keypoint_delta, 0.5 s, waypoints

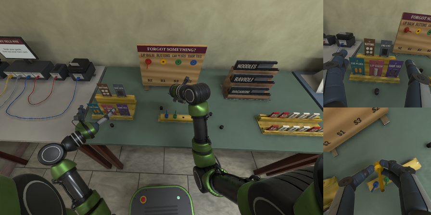R 88 562 477, 9 87 48, 89 15 -43, 10, tips 0 -13 145, 12 14 146, -12 15 147. L -302 521 366, 4 17 98, 100 0 -4, 126, tips 0 75 145, 12 -74 147, -12 -74 147. Base. Head -3 54. Camera 703, 0 81 59, 100 0 0

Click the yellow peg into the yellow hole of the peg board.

R460496518515438564497439577t500529483i500477488m500472486 L500500500 B500500500
